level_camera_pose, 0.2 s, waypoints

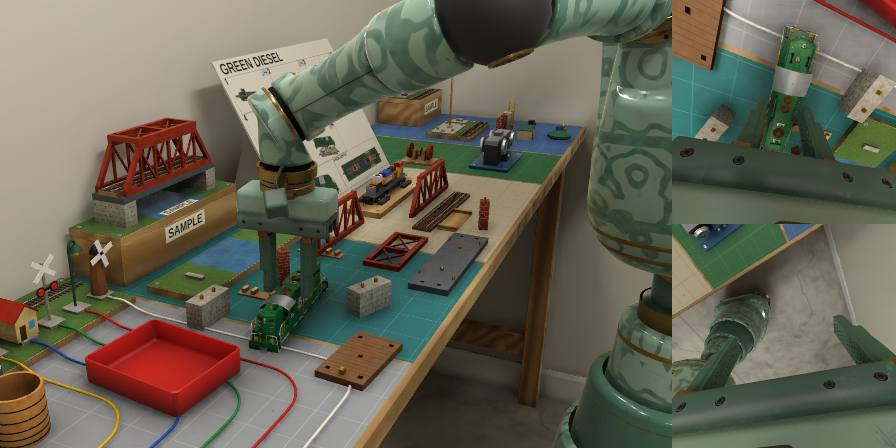R 578 128 1505, 0 100 0, 64 0 76, 110. L -57 371 801, -1 100 1, -95 -1 30, 37. Base. Camera 421, 0 34 94, 100 0 0
R645532626500600500564500576110 L486593450499600501405499530037 B500500500

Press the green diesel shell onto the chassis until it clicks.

L486595450499600502405498531032 B500501500
